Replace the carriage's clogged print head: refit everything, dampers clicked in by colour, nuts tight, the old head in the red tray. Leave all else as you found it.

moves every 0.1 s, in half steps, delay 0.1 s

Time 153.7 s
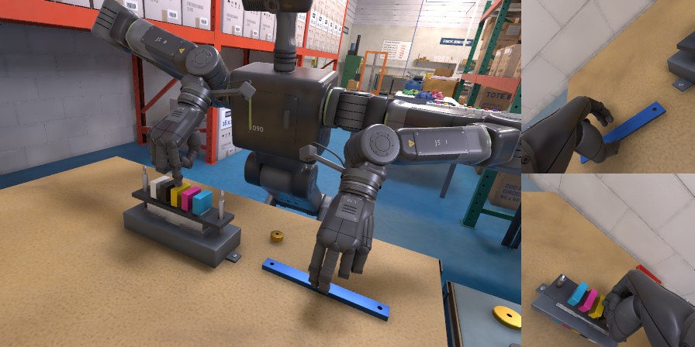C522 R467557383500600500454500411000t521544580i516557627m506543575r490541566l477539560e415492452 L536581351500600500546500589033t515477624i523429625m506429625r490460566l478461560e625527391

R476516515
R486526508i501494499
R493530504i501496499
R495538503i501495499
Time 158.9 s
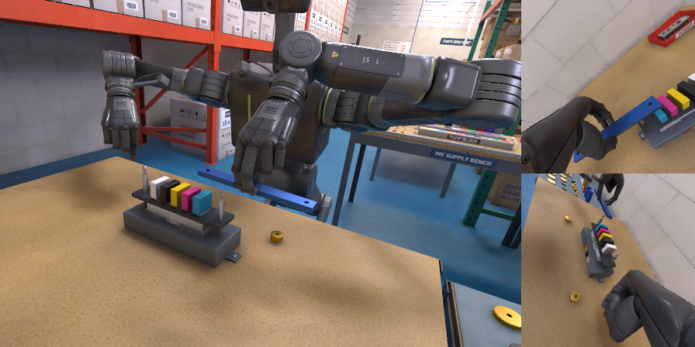C522 R430563423500600500539500408000t521544580i517548625m506543575r490541566l477539560e389520516 L499549368500600500546500589019t515469624i524435625m506435625r490457556l478458551e586506375

L401496549e386476496
L401496549e388476504
L403496548e391482509
L422500540e408492511
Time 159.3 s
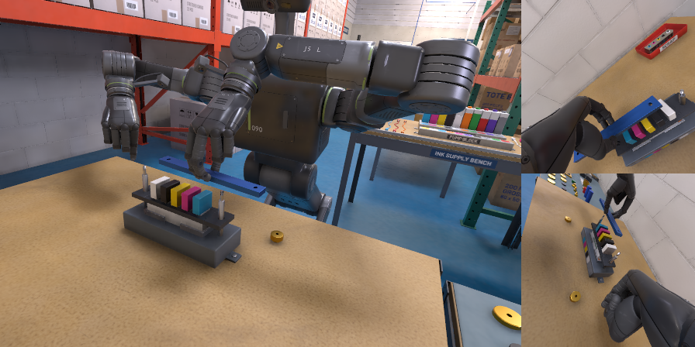C522 R430563423500600500539500408000t521544580i517548625m506543575r490541566l477539560e389520516 L479549378500600500546500589019t515469624i524435625m506435625r490457556l478458551e563501375

L451508527e441500509
L477512512
L493508504
hold
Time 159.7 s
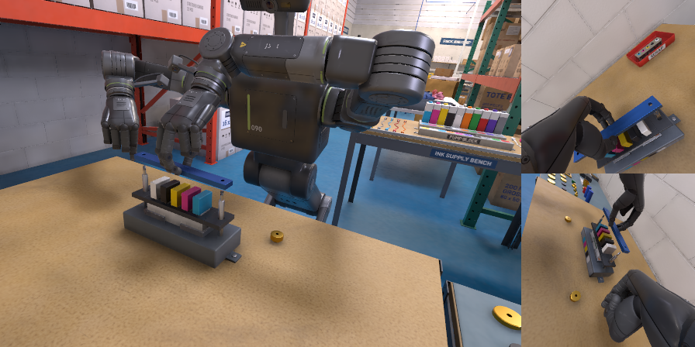C522 R430563423500600500539500408000t521544580i517548625m506543575r490541566l477539560e389520516 L469551382500600500546500589019t515469624i524435625m506435625r490457556l478458551e555502376

hold
hold
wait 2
R504498500 L507498501
L509498500
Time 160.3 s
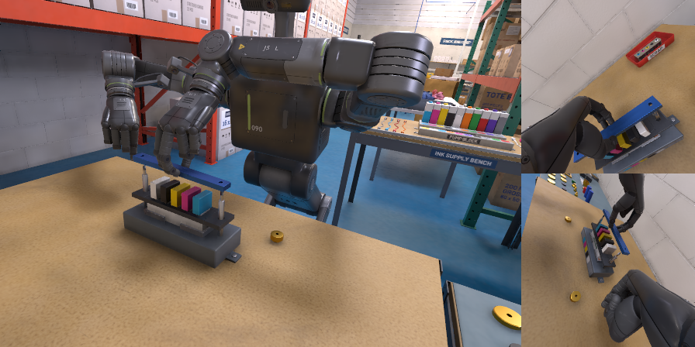C522 R430563423500600500539500408000t521544580i517548625m506543575r490541566l477539560e389520516 L469551382500600500546500589019t515469624i524435625m506435625r490457556l478458551e555502376

hold
hold
hold
L501500502497498499500
L502504504495498498500
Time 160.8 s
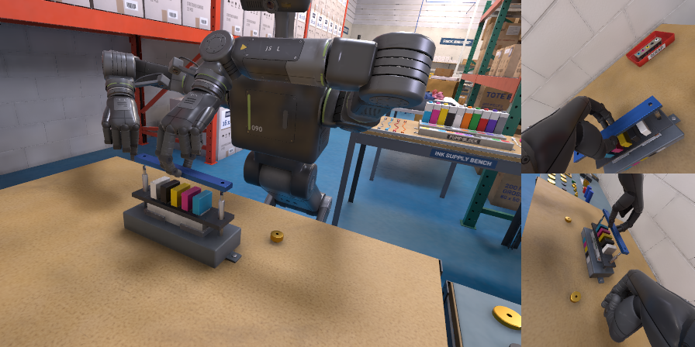C522 R430563423500600500539500408000t521544580i517548625m506543575r490541566l477539560e389520516 L470551382500600500546500589019t515469624i524435625m506435625r490457556l478458551e555502375

R503496501 L502504504
L502502504
hold
hold
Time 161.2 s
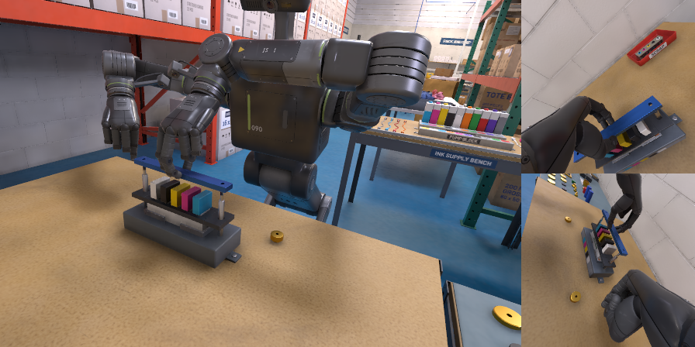C522 R430563423500600500539500408000t521544580i517548625m506543575r490541566l477539560e389520516 L469553382501600498545502589019t515469624i524435625m506435625r490457556l478458551e554502376

R503498501
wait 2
L503500501
L503506501
L503510501
L503510501
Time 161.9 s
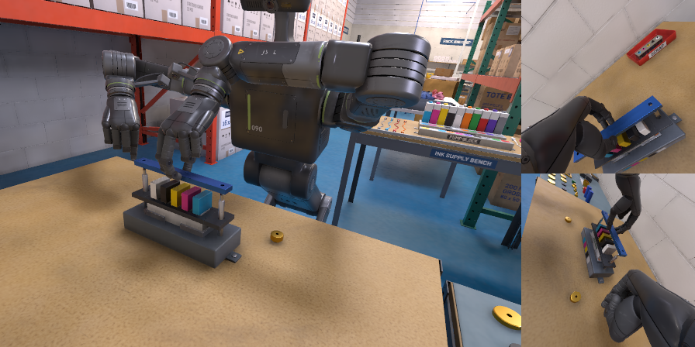C522 R430563423500600500539500408000t521544580i517548625m506543575r490541566l477539560e389520516 L469554382501600498545502589019t515469624i524435625m506435625r490457556l478458551e554503375

Lt501483495m499510496
hold
hold
L503506501
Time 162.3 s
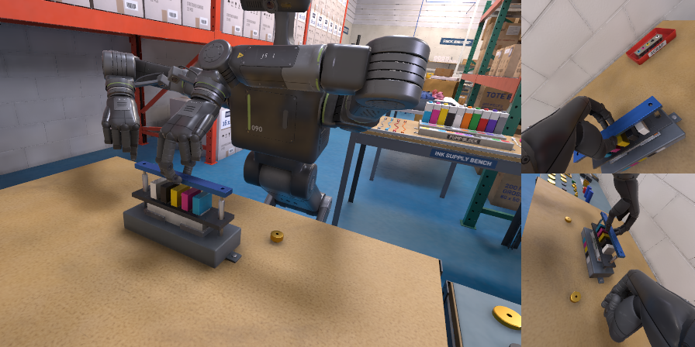C522 R430563423500600500539500408000t521544580i517548625m506543575r490541566l477539560e389520516 L469555382501600498545502589019t514469624i524435625m506435625r490457556l478458551e554503375

L503514501
L504518500
L503512501
L503504501
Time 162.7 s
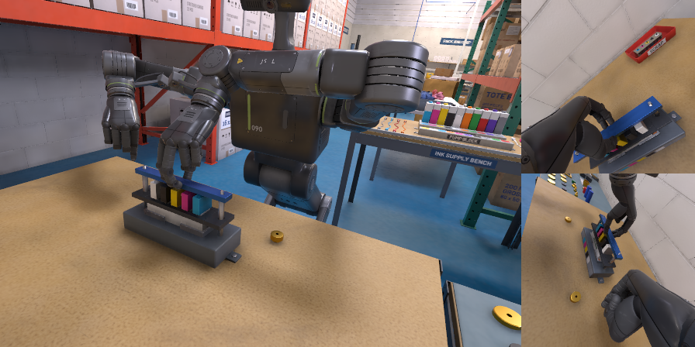C522 R430563423500600500539500408000t521544580i517548625m506543575r490541566l477539560e389520516 L470558382501600498545502589019t514469624i524435625m506435625r490457556l478458551e554505375

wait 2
Rt500500502i500503501
Rt499498518i499517504m500501511
Rt497481538i501533504m499514534
Rt496458540i504546500m499544547l501500500
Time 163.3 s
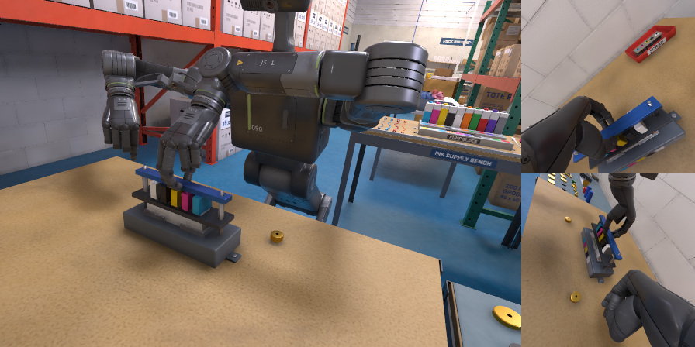C522 R430563423500600500539500408000t520544591i516558627m506543581r490541566l477539560e389520516 L469558382501600498545502589019t514469624i524435625m506435625r490457556l478458551e554505375

Rt496448525i505540497m501558538
Ri506529495m502547517
Rt499481499m502526502
Rt499493498
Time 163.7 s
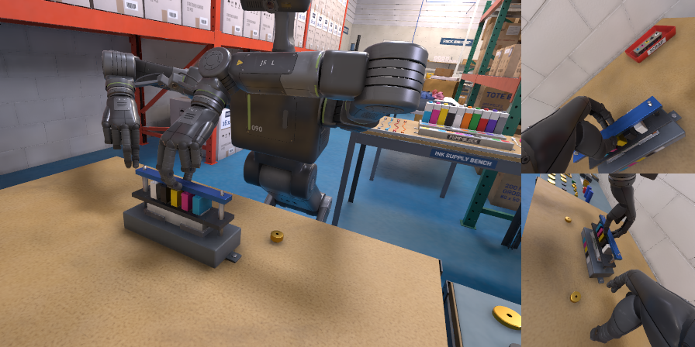C522 R430563423500600500539500408094t516492624i522601626m506600626r490541566l478538560e389520516 L469558382501600498545502589019t514469624i524435625m506435625r490457556l478458551e554505375

Rm500504499
R504498500t500508501i500495501m500494500 Lt501491498i499504499m500505498
R507500501500498500500t500514501i500490500m500488500 Lt500499500i500501500m500501500
R510504501t500515501i500490500m500488500 L503496501t500501500i500499500m500499500
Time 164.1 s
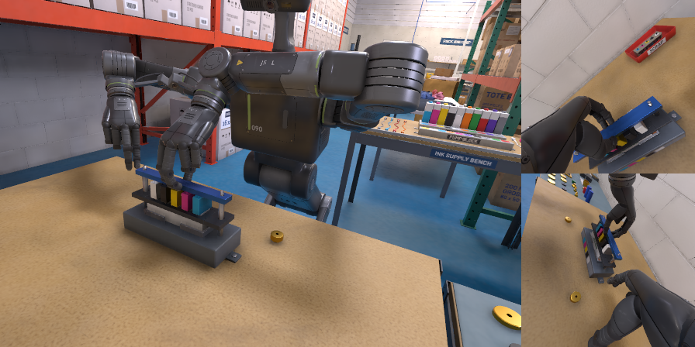C522 R430563423500600500539500408093t515493624i523599626m507603626r490541566l478538560e389520516 L469558382501600498545502589020t514470624i523435625m506435625r490457556l478458551e554505375

R513508502500496500500t500512500m500489500 Lt500501500i500498500m500498500
R516510500500496500500t500512500i500493499m500488500 L504484500500502500500t500502500i500498500m500498500
R519510501500494500500t500514500i500490500m500488500 L509464500500504500500t500502500i500497500m500497500
R522512502t500513500i500489500m500488500 L535454502500518500500t500505500i500495500m500496500r500501501l500500501
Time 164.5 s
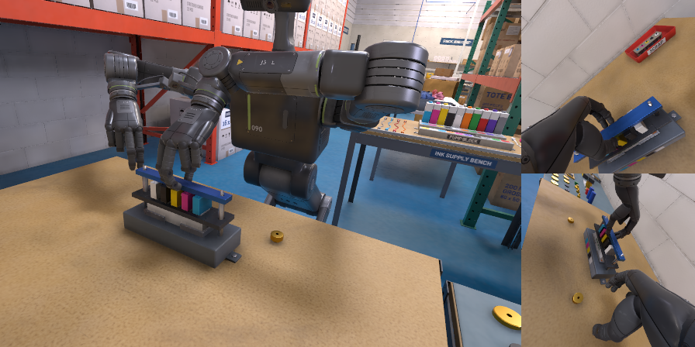C522 R432565423500600500541500409063t515510625i523589626m507587626r490541566l478538560e388520515 L470557382501600498546501589024t514472624i523433625m506433625r490457556l478458551e555504375

R524516503500494500500i500489500m500488500e500494491 L574462503501542502500t501506500m500495500r500502504l501502503e607496488
R526520502500494500500t500502500i500490500m500495500 L608476503501560502500t501505500r500501503l501503504e658514490
R528520501501494502500t500502500i500495500m500495500 L626486502503570501500t501503500r500501506l500501504
R526524502500494500500t500500499i500499500m500498500 L623506504502568499500i500499500l500501502
